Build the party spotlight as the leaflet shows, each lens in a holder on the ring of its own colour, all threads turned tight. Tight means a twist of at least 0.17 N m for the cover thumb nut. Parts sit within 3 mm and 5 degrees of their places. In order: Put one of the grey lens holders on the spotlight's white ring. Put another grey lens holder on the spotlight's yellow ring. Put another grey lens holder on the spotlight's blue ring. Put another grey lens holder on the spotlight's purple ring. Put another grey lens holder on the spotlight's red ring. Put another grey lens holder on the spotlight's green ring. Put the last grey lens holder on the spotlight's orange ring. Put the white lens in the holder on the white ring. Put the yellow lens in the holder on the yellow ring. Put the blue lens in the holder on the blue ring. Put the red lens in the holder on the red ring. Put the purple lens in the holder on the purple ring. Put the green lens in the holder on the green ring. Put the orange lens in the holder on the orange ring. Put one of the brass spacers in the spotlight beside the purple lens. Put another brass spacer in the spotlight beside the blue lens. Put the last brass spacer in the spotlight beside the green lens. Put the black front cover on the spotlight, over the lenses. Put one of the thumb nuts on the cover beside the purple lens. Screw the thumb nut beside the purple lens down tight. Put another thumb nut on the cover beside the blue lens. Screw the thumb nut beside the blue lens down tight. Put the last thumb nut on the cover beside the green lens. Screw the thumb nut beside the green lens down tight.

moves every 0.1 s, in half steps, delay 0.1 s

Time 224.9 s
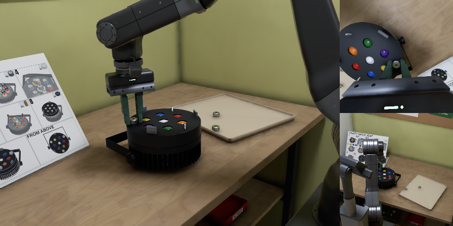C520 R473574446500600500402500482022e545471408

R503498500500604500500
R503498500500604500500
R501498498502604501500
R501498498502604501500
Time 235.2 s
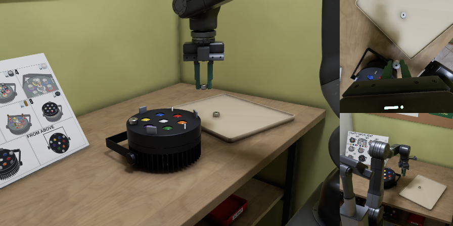C520 R520562481500600500600500498022e570463414

R480500487500462500500
R482500488502464501500
R480498489502464501500
R480498489500462500500
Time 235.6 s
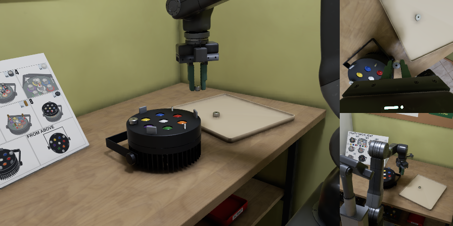C520 R515562478500600501597500526022e568463414

R480500487500462500500
R480500487500464500500
R482498488500464500500
R482498488500462500500
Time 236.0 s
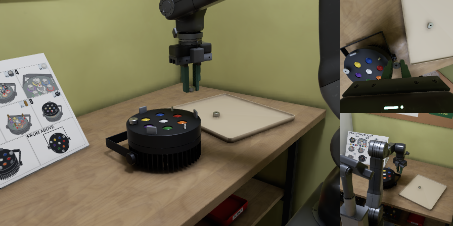C520 R510562476500600501585499552022e566464414

R482498488500462500500
R480500489500462500500
R480500489499464502500
R482498488500464500500
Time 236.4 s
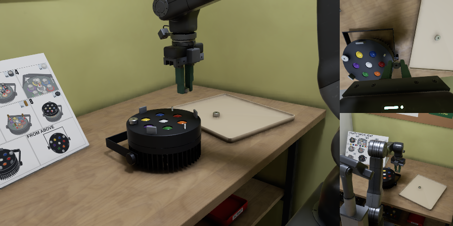C520 R506563474500600500567500574022e564464414

R482498488500462500500
R482500488500462500500
R483500489500464500500
R486500492500464500500
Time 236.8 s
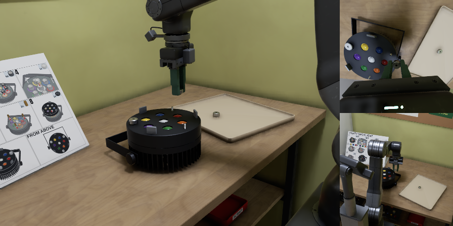C520 R501563471500600500543499590022e562465413

R488502493500464500500
R489502494500468500500
R491512493500478500500
R489528491500490500500
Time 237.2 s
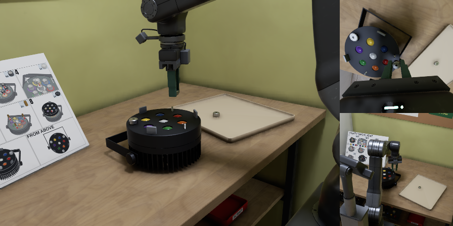C520 R499564470500600500521500598022e560465414

R491530493
R497518498
hold
R503500500
